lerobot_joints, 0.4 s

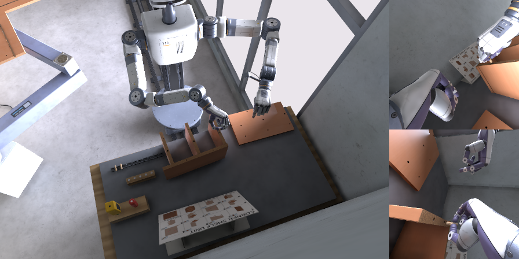R joints 77 6 -63 83 32 -62 -17, 686 109 225, 76 -14 -63, 27 96 11, 0, tips 17 36 106, 19 54 108, 7 44 68, -10 41 61, -21 40 55. L joints 103 72 -99 100 97 -22 3, 648 300 231, 46 -32 -83, -77 33 -55, 0, tips 21 -44 80, 17 -48 125, 6 -44 74, -10 -40 66, -22 -39 60. Torso joints 654. Base. Camera 1191 -153 1412, -41 11 -90, 25 97 0
{"right_j1.pos": 77.2, "right_j2.pos": 5.8, "right_j3.pos": -63.3, "right_j4.pos": 83.3, "right_j5.pos": 32.3, "right_j6.pos": -62.3, "right_j7.pos": -16.6, "right_grip.pos": 0, "right_thumb_x.pos": 17.5, "right_thumb_y.pos": 35.7, "right_thumb_z.pos": 106.3, "right_index_x.pos": 18.8, "right_index_y.pos": 54.3, "right_index_z.pos": 107.6, "right_middle_x.pos": 6.5, "right_middle_y.pos": 43.6, "right_middle_z.pos": 68.5, "right_ring_x.pos": -9.7, "right_ring_y.pos": 41.1, "right_ring_z.pos": 61.0, "right_little_x.pos": -21.0, "right_little_y.pos": 40.1, "right_little_z.pos": 55.3, "left_j1.pos": 102.8, "left_j2.pos": 71.6, "left_j3.pos": -99.1, "left_j4.pos": 99.7, "left_j5.pos": 96.6, "left_j6.pos": -22.0, "left_j7.pos": 3.2, "left_grip.pos": 0, "left_thumb_x.pos": 21.4, "left_thumb_y.pos": -44.4, "left_thumb_z.pos": 80.3, "left_index_x.pos": 17.1, "left_index_y.pos": -48.1, "left_index_z.pos": 124.6, "left_middle_x.pos": 5.9, "left_middle_y.pos": -43.5, "left_middle_z.pos": 74.1, "left_ring_x.pos": -9.7, "left_ring_y.pos": -40.3, "left_ring_z.pos": 65.8, "left_little_x.pos": -22.1, "left_little_y.pos": -38.8, "left_little_z.pos": 59.8, "t1.pos": 654.4, "forward.pos": 0.0, "left.pos": 0.0, "turn_left.pos": 0.0}

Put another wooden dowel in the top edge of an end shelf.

{"right_j1.pos": 76.2, "right_j2.pos": 6.1, "right_j3.pos": -63.5, "right_j4.pos": 83.9, "right_j5.pos": 31.2, "right_j6.pos": -61.5, "right_j7.pos": -15.8, "right_grip.pos": 0, "right_thumb_x.pos": 17.3, "right_thumb_y.pos": 37.5, "right_thumb_z.pos": 105.5, "right_index_x.pos": 19.0, "right_index_y.pos": 52.7, "right_index_z.pos": 106.8, "right_middle_x.pos": 6.4, "right_middle_y.pos": 43.5, "right_middle_z.pos": 68.9, "right_ring_x.pos": -9.8, "right_ring_y.pos": 41.2, "right_ring_z.pos": 60.6, "right_little_x.pos": -20.6, "right_little_y.pos": 40.1, "right_little_z.pos": 55.4, "left_j1.pos": 102.8, "left_j2.pos": 71.6, "left_j3.pos": -99.1, "left_j4.pos": 99.7, "left_j5.pos": 96.7, "left_j6.pos": -22.0, "left_j7.pos": 3.2, "left_grip.pos": 0, "left_thumb_x.pos": 21.3, "left_thumb_y.pos": -44.5, "left_thumb_z.pos": 80.4, "left_index_x.pos": 17.2, "left_index_y.pos": -47.5, "left_index_z.pos": 124.3, "left_middle_x.pos": 5.9, "left_middle_y.pos": -43.5, "left_middle_z.pos": 74.2, "left_ring_x.pos": -9.7, "left_ring_y.pos": -40.7, "left_ring_z.pos": 66.6, "left_little_x.pos": -22.1, "left_little_y.pos": -38.8, "left_little_z.pos": 59.8, "t1.pos": 654.4, "forward.pos": 0.0, "left.pos": 0.0, "turn_left.pos": 0.0}
